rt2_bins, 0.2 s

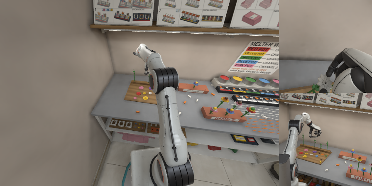R 820 -52 160, 0 0 -100, 60 -80 0, 22, tips 24 37 154, 24 97 156, 9 64 89, -14 61 79, -31 59 72. Base. Camera 23 147 688, 70 -8 -71, -12 -99 0

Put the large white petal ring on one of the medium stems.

0 127 129 117 128 128 128 240 128 128 128 128 128 128 128 128 128 128 128 128 128 128 128 128 128 128
